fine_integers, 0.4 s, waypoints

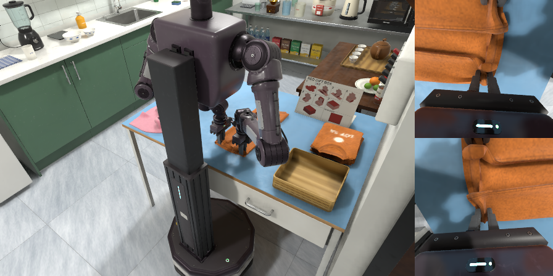R 187 -81 817, 0 0 -100, 100 2 0, 14. L 186 54 816, 0 0 -100, -100 -2 0, 15. Base. Camera -647 -670 1739, 55 54 -63, 66 -74 -6
18680,-8140,81701,-22000,-22402,8,1443,18609,5394,81614,-22435,21983,-48,1510,0,0,0

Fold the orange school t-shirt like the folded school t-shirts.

19147,-8223,81487,-22020,-22408,3,666,19023,5442,81395,-22420,22001,-35,692,14,10,5
